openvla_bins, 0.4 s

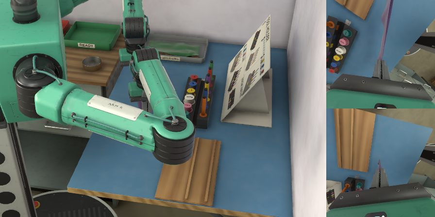R -52 19 1586, 0 80 60, -98 12 -16, 2. L -97 -107 1752, 0 80 60, -98 12 -15, 2. Base. Camera 1158, 0 -80 -60

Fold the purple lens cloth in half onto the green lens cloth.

128 128 128 128 128 128 7 128 128 128 128 128 128 7 139 133 178
